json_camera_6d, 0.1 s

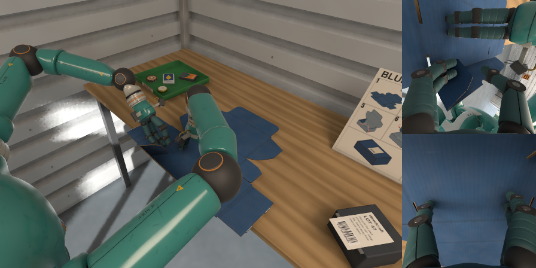R -12 77 840, -2 76 64, -69 -48 54, 126, tips 0 -75 146, 12 74 146, -12 74 147. L -121 27 809, 52 85 11, 49 -19 -85, 44, tips 0 31 145, 12 -30 146, -12 -31 146. Base. Camera 1424, 0 -76 -65
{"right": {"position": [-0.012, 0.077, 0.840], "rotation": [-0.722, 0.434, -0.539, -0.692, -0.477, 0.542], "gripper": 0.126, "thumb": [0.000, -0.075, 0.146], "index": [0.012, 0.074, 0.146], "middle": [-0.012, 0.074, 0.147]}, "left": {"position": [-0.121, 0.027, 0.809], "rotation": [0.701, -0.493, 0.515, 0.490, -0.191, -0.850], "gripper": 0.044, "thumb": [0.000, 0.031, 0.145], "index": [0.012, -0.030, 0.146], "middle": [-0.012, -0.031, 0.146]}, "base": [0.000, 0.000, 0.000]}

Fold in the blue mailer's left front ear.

{"right": {"position": [-0.013, 0.085, 0.845], "rotation": [-0.720, 0.429, -0.545, -0.693, -0.479, 0.538], "gripper": 0.117, "thumb": [0.000, -0.069, 0.148], "index": [0.012, 0.073, 0.147], "middle": [-0.012, 0.069, 0.148]}, "left": {"position": [-0.129, 0.013, 0.814], "rotation": [0.700, -0.494, 0.516, 0.489, -0.194, -0.850], "gripper": 0.044, "thumb": [0.000, 0.031, 0.145], "index": [0.012, -0.031, 0.146], "middle": [-0.012, -0.029, 0.146]}, "base": [0.000, 0.000, 0.000]}
